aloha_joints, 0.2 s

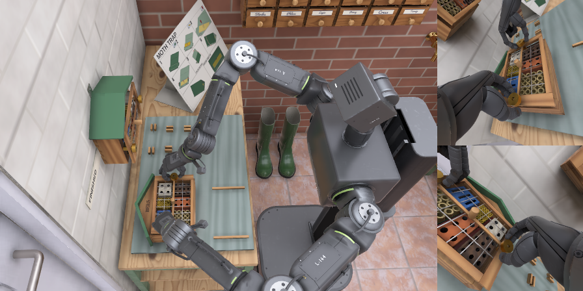R joints 114 21 -124 99 67 -53 85, 580 -45 917, 2 0 -100, 100 9 2, 28, tips 13 19 104, 20 60 105, 5 60 105, -9 33 55, -18 33 49. L joints 101 44 -108 90 109 -43 -19, 584 143 917, 1 0 -100, -56 83 -1, 29, tips 12 -18 105, 20 -60 105, 5 -60 106, -8 -33 54, -18 -33 48. Torso joints 646. Base. Camera 457 539 1953, -3 -56 -83, -100 4 1
[1.763, 0.775, -1.888, 1.562, 1.901, -0.758, -0.324, 0.36, 0.012, -0.018, 0.105, 0.020, -0.060, 0.105, 0.005, -0.060, 0.106, -0.008, -0.033, 0.054, -0.018, -0.033, 0.048, 1.991, 0.372, -2.158, 1.731, 1.168, -0.917, 1.484, 0.35, 0.013, 0.019, 0.104, 0.020, 0.060, 0.105, 0.005, 0.060, 0.105, -0.009, 0.033, 0.055, -0.018, 0.033, 0.049, 0.646, 0.000, 0.000, 0.000]

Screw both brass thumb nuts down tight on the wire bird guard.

[1.927, 0.748, -2.093, 1.760, 1.351, -0.687, 0.698, 0.36, 0.012, -0.018, 0.105, 0.020, -0.060, 0.105, 0.005, -0.059, 0.105, -0.008, -0.034, 0.055, -0.018, -0.033, 0.049, 1.961, 0.488, -2.149, 1.686, 1.415, -0.591, 0.744, 0.35, 0.012, 0.020, 0.104, 0.020, 0.060, 0.105, 0.005, 0.059, 0.105, -0.009, 0.033, 0.055, -0.018, 0.033, 0.049, 0.646, 0.000, 0.000, 0.000]
